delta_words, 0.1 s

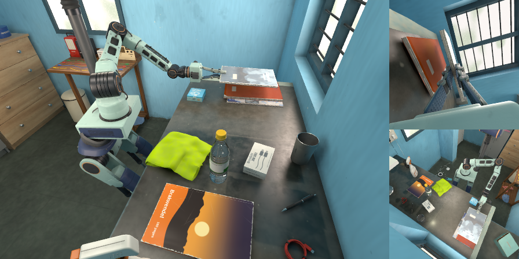R 140 500 1071, 99 1 -17, 1 -100 0, 10. Base. Camera 614, -2 64 76, 100 3 0

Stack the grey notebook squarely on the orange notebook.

R right 22 down 2 near 1 tipaway 1 tipleft 2 close 10
